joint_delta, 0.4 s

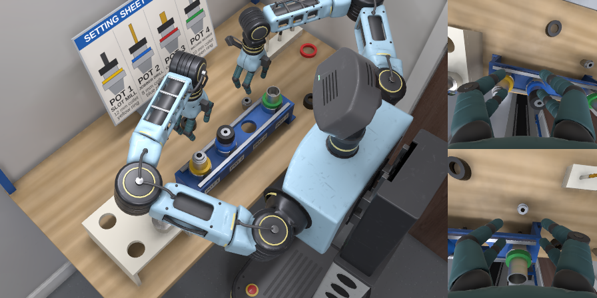R joints 104 56 -101 115 98 -88 148, 425 -201 150, -1 0 -100, 2 -100 0, 58, tips 19 -37 130, 19 37 131, -19 37 131, -19 -37 131. L joints 106 28 -91 102 -74 94 -8, 424 58 215, -2 1 -100, 13 -99 -1, 51, tips 19 34 131, 19 -34 131, -19 -34 131, -19 34 131. Torso joints 633. Base. Camera -91 585 1301, 32 -41 -86, -78 -62 0

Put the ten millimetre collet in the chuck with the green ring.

R430493460490419576536501t500500500i500500500m500501500r500499500 L430317440233441430559501t500501500i500500500m500500500r500500500 B500500500
